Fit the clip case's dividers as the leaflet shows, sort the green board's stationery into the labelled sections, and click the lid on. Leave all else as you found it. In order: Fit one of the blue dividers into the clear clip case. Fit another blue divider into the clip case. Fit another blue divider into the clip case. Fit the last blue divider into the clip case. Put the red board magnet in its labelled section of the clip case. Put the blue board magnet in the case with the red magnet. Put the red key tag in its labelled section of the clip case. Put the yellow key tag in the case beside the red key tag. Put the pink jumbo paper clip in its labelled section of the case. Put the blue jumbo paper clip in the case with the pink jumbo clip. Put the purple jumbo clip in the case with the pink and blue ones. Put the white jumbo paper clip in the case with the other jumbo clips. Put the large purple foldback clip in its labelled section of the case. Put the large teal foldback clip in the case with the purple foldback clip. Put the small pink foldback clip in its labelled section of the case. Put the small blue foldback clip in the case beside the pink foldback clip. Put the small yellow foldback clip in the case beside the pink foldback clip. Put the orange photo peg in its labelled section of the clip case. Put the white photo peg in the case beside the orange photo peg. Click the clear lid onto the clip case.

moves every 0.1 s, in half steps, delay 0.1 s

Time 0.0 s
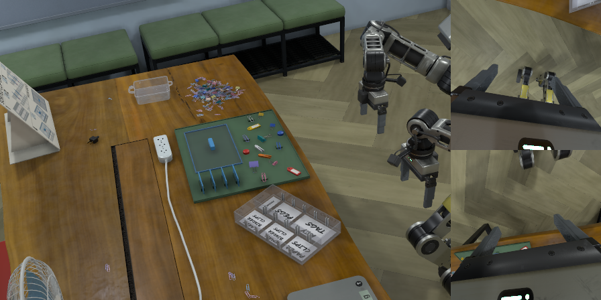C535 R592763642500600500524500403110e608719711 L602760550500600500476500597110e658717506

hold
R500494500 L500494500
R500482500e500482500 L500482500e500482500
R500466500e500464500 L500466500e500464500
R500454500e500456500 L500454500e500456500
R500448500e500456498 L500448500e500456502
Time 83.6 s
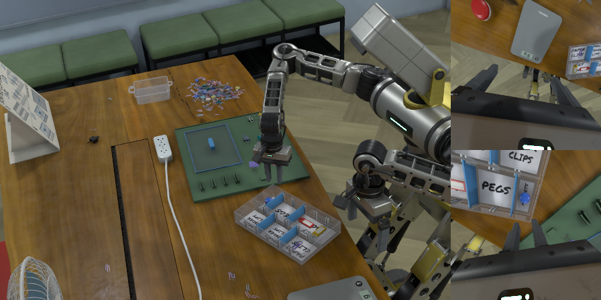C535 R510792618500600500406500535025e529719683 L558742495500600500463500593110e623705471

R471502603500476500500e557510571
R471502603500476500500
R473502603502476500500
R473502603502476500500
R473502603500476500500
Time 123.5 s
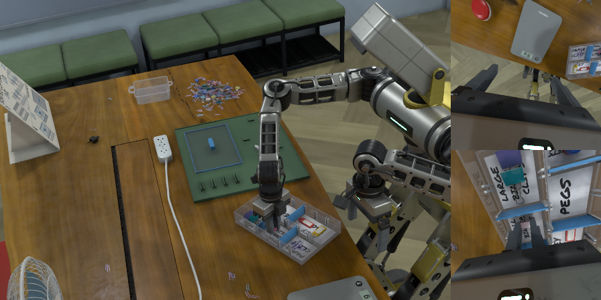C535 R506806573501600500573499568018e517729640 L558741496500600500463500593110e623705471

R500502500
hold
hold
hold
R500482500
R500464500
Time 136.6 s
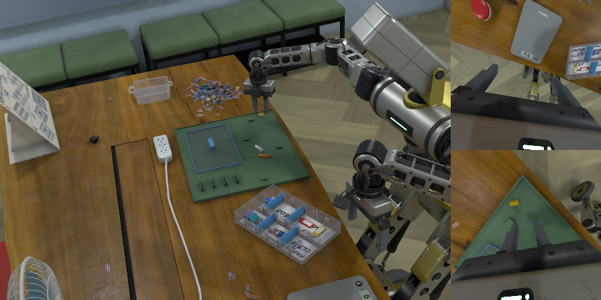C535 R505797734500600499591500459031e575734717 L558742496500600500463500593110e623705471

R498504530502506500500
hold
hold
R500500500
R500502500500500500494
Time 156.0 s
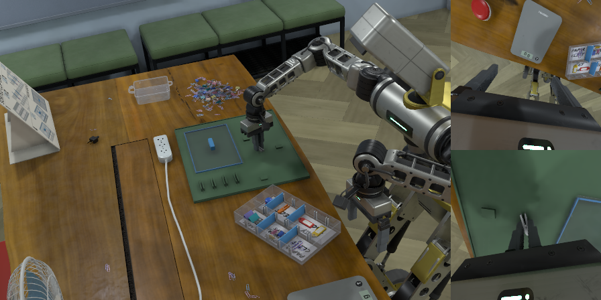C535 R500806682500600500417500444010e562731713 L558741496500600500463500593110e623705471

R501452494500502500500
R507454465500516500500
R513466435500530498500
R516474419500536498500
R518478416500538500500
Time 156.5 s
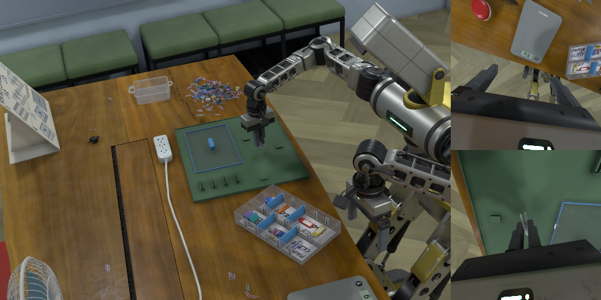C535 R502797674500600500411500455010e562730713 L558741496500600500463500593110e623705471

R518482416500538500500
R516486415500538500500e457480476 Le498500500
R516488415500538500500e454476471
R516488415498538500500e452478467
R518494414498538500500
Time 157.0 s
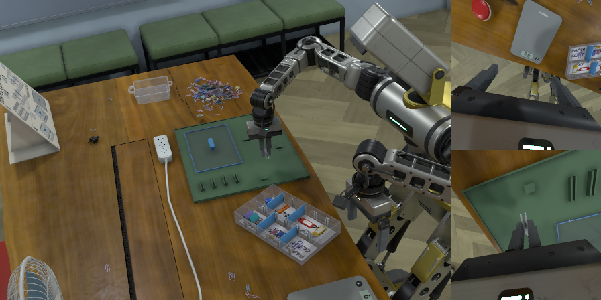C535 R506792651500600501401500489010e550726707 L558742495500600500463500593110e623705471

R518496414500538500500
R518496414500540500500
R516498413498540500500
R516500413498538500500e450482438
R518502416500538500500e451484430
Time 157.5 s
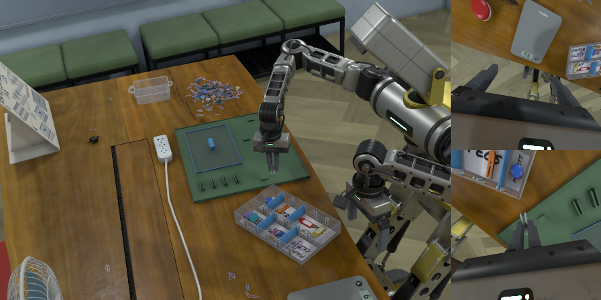C535 R511791627500600501403500526010e535721693 L558742495500600500463500593110e623705471

R518504416500538502500e456490429
R516506415498538502500e460490424
R516510413498538500500
R516512417500538500500
R514514429500534500500
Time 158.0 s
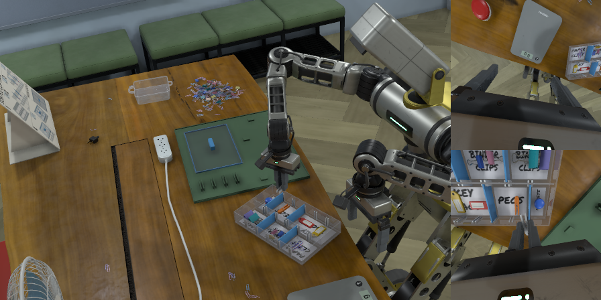C535 R517793601500600501421500562010e521718667 L558742495500600500463500593110e623705471

R512514445498526500500
R507510469498514500500
hold
hold
hold
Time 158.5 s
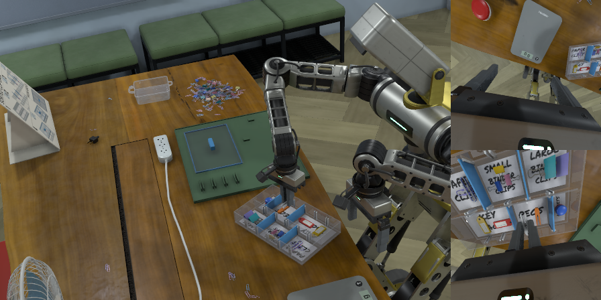C535 R519795591500600500432500573010e519719660 L558741495500600500463500593110e623705471

R500518502
R500540502
R500548502500500502500
R500542502
R502530500
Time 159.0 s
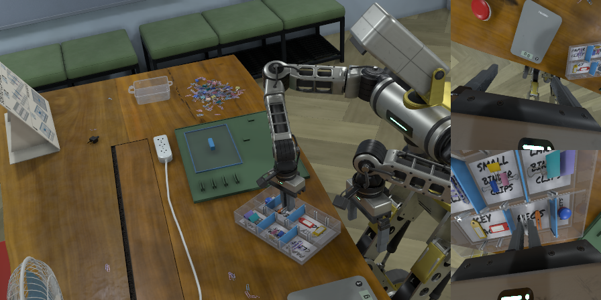C535 R519802591500600500432500573010e519723659 L558742495500600500463500593110e623705471

R500520500500500500510
R500510500500500500507
R500502500
hold
hold
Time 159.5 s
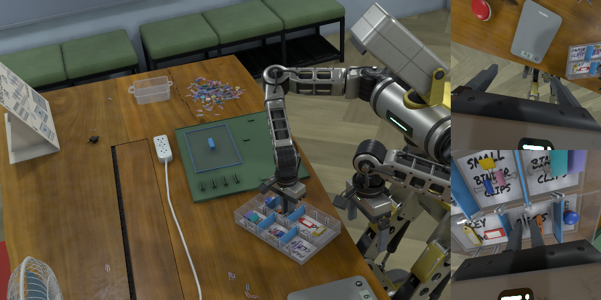C535 R519807591499600500432500573017e519725658 L558741495500600500463500593110e623705471

hold
R500482500
R500464500
R500452500
R497446506500498500504e506466515
R476458539500488500500
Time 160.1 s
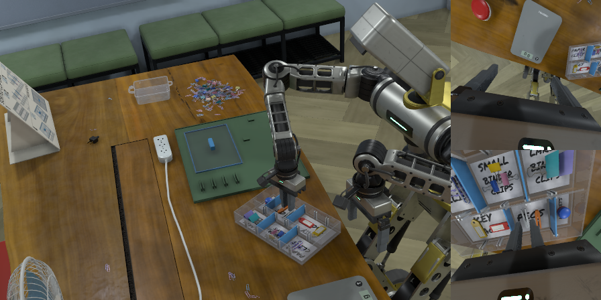C535 R519799591499600500432500573019e519722660 L558741495500600500463500593110e623705471

R453474576502478500504
R442486593500472498500
R442490593500472498504
R442490593500472500500
R440492594502472502504
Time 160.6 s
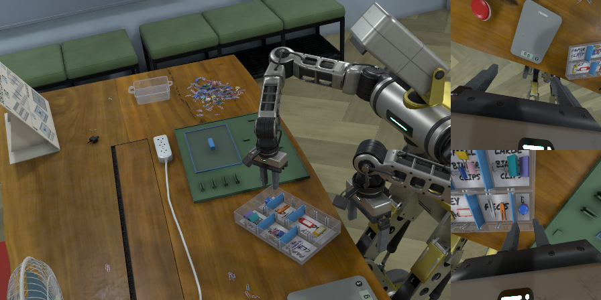C535 R505792613500600500417500556029e525720678 L558742496500600500463500593110e623705471

R440494594502472500500e531502549
R442496593502472500503e530500543
R442496593500470500500
R442498595500470500500
R440500594500472500500
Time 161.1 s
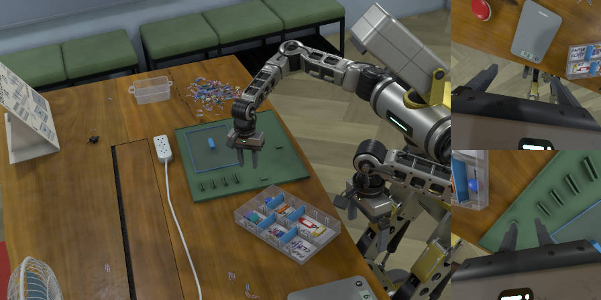C535 R489791639500600500405500532036e535721692 L558741496500600500463500593110e623705471

R440500592502472500500
R442502593502472502500
R442502595500472502500
R440504594500470500500e491502491
R440506592502470500500e484500482
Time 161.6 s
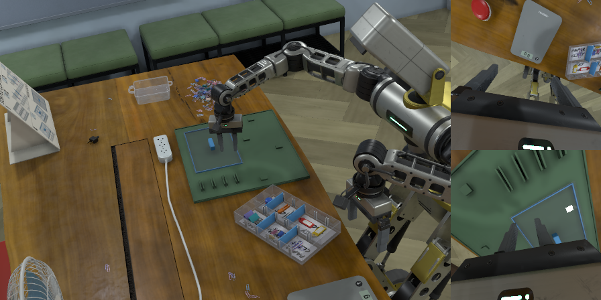C535 R473791666500600499400500506036e538724696 L558741496500600500463500593110e623705471

R441508590502472502500
R443510589502472502500
R453510574502476500500
R464510551502482500500
R480506525
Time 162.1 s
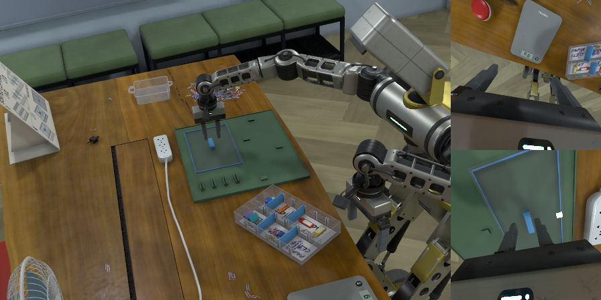C535 R458794689500600500402500482036e531727687 L558741496500600500463500593110e623705471

R493502507
hold
hold
R502518498
R505536497498498500500
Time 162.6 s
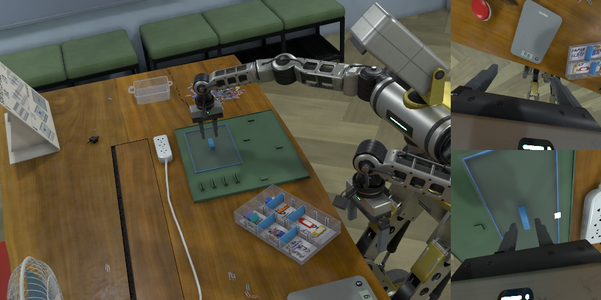C535 R457794691499600500402500479036e528729683 L558742495500600500463500593110e623705471

R503544496
R500540498500500500500
R500524500
hold
hold
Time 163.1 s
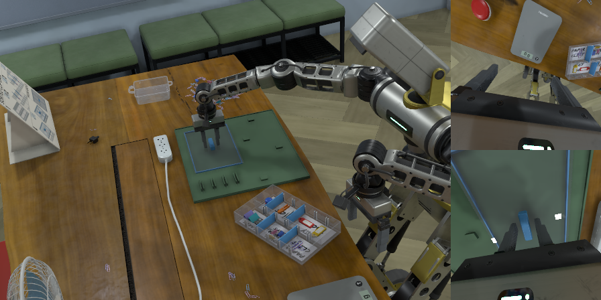C535 R457804690500600500402500479036e527733682 L558741496500600500463500593110e623705471

R498500498500500500464
hold
R500500500
hold
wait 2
R500480500
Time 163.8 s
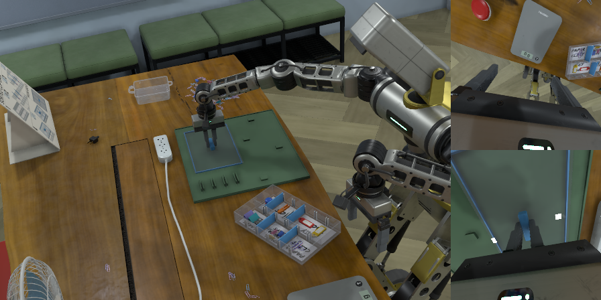C535 R457804690500600500402500479016e527733682 L558741496500600500463500593110e623705471

R500458500
R500446500
R503444494
R519458468500496500500
R533476440500490500500
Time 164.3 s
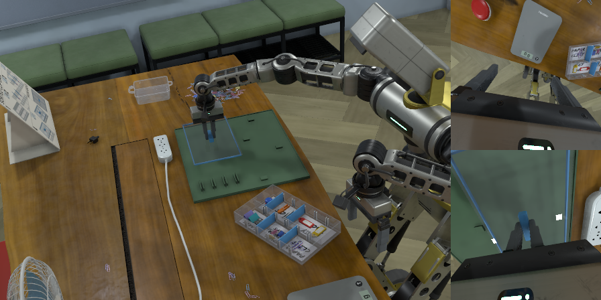C535 R457793690500600500402500479016e529728685 L558742495500600500463500593110e623705471

R541486423500488498500
R547488414500488498500e523484525
R550490408498488500500e516486518
R550490408498488500500e509488509
R549492410500488498500
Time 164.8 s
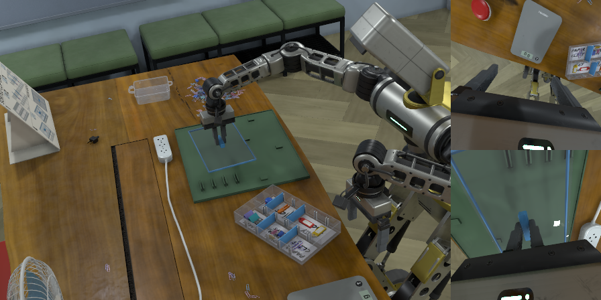C535 R469789668499600500405500468016e536723694 L558742496500600500463500593110e623705471

R548494408500488498500
R548496408498488500500
R549496410498486500500
R549496410498486500500
R550496408500488498500e478484469
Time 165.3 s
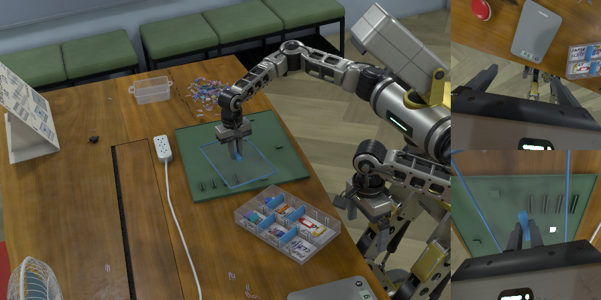C535 R482787643499600500410500457016e535721692 L558741496500600500463500593110e623705471

R548498408500488498500
R547498410500488500500
R549500410498488500500
R547500410498486500500
R547502410500486500500
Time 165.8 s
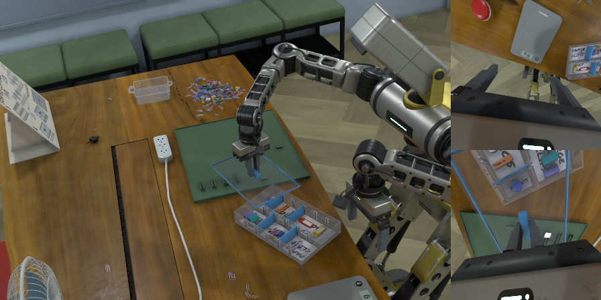C535 R496787618500600500415500447016e528719681 L558741496500600500463500593110e623705471

R549504410500488500500e471492431
R549504410500488500500e474490426
R549506410498488500500e478494426
R547508414498488500500e482500425
R542510419500488500500e486502425
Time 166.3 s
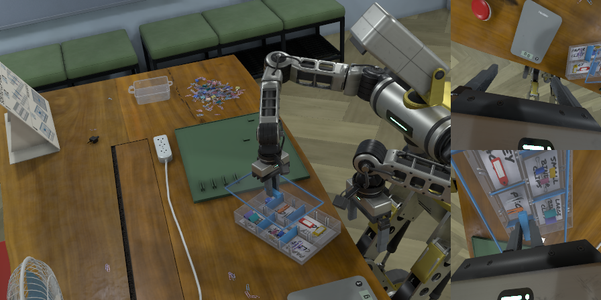C535 R509788593500600500422500437016e520717662 L558741495500600500463500593110e623705471

R531514440500492500500
R517520468498496500500
R506516489498498500500
hold
hold
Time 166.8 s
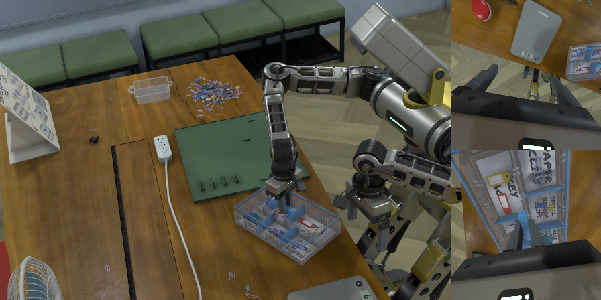C535 R516792579500600500427500432016e518719649 L558741496500600500463500593110e623705471

hold
R500502500502500498500
R500506500504500499500
R500508500504500499500
R500506502504500499500
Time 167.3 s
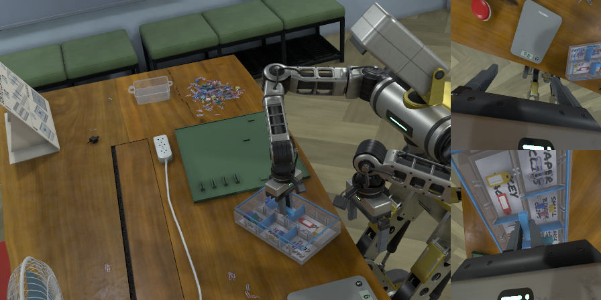C535 R516793579501600502427502432016e518719648 L558742495500600500463500593110e623705471

R500502498
R499500494
R499500492
R499500492
R501498492
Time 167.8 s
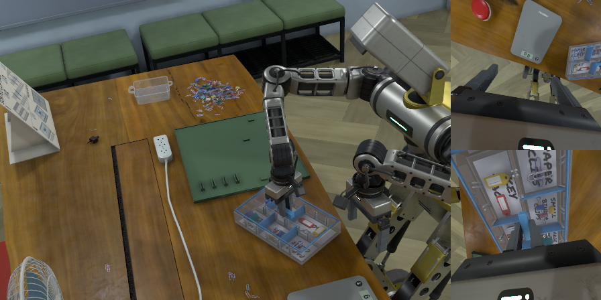C535 R516794578501600503427503432016e518720646 L558741495500600500463500593110e623705471

R501498492
hold
hold
hold
R500502498498500500500
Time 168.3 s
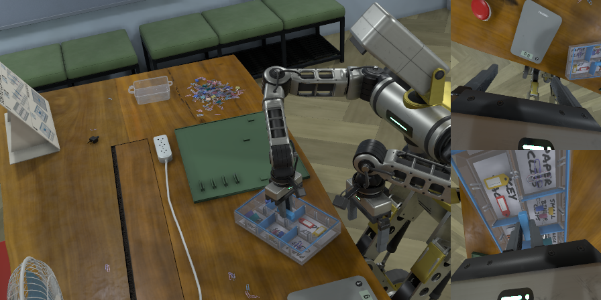C535 R516794577501600504427503432016e518720645 L558741496500600500463500593110e623705471

R500504500496500499500
R500506502494500501500
R502506502
R502510502498500500500
R502516502
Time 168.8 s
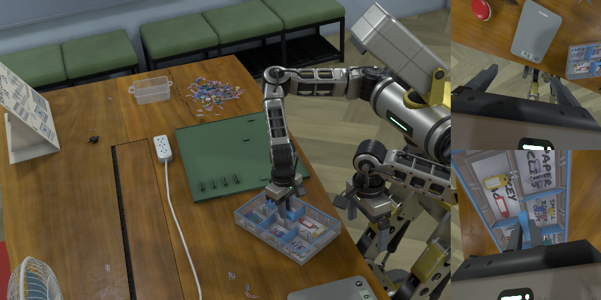C535 R516795577500600500427500432016e518720647 L558741495500600500463500593110e623705471

R500522502
R500528502
R500530502
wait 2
R500518502
R500508502
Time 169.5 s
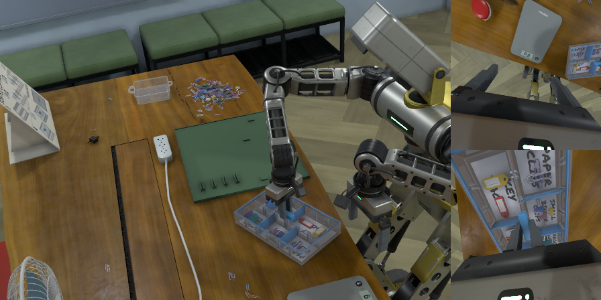C535 R516796577500600500427500432016e518721647 L558741496500600500463500593110e623705471

R500498502
R500490502
R500488500
R500490498
hold
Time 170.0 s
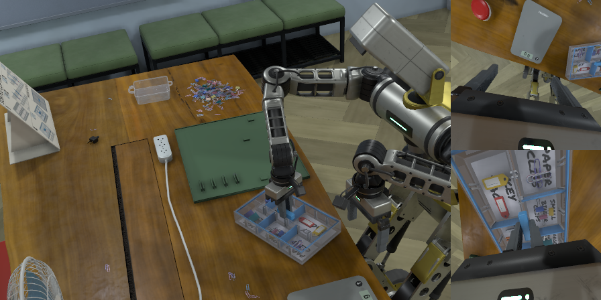C535 R516795578501600500427501432016e518721647 L558741496500600500463500593110e623705471

hold
R500502500
R500508500500500502521
hold
hold
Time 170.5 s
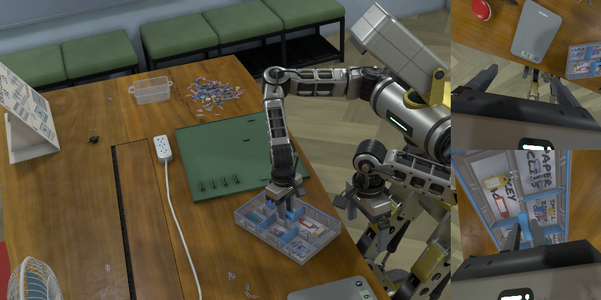C535 R516796577500600500427500432036e518721647 L558741496500600500463500593110e623705471

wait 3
R500498500
R500476500
R502450502
R509434507
R518428515e509456522
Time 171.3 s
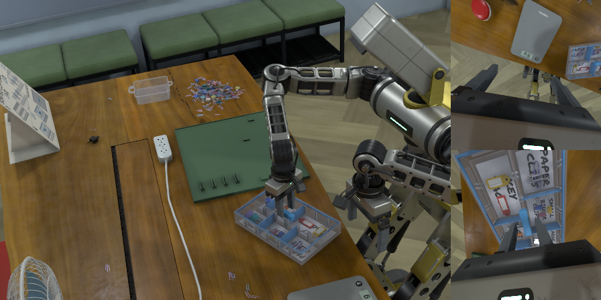C535 R516790578500600500427500432037e518718648 L558742495500600500463500593110e623705471

R532426529
R545428541
R543442538
R533460527
R516480514
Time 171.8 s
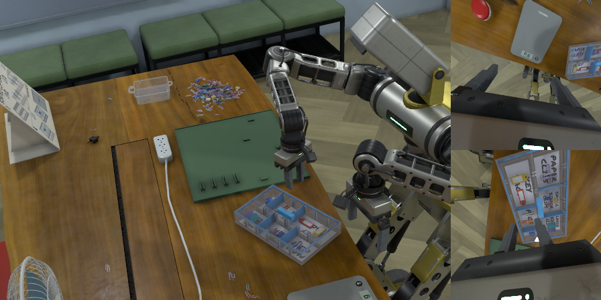C535 R525771586500600499427499432037e521708657 L558741496500600500463500593110e623705471

R503494505
hold
hold
hold
hold
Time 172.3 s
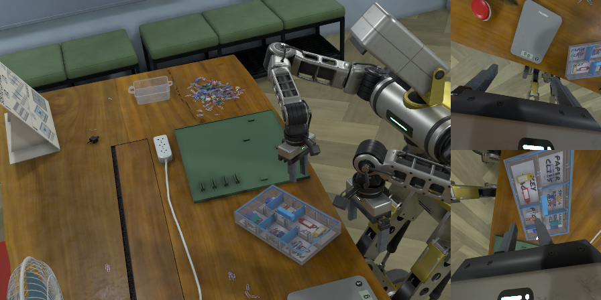C535 R527768587500600500427500432037e522707659 L558741495500600500463500593110e623705471

hold
hold
hold
hold
hold
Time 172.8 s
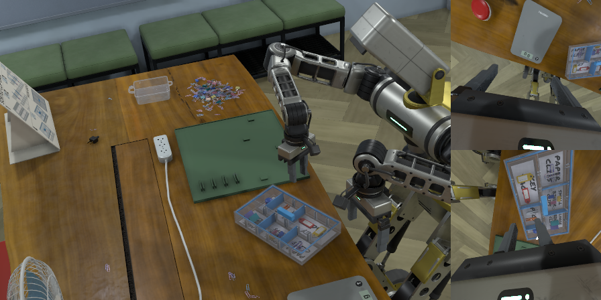C535 R527768587500600500427500432037e522707659 L558741496500600500463500593110e623705471

hold
hold
hold
hold
hold
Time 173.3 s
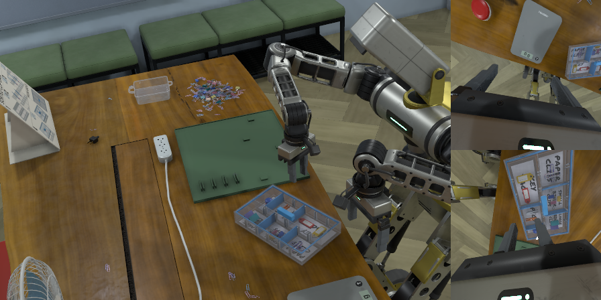C535 R527768587500600500427500432037e522707659 L558741496500600500463500593110e623705471

done
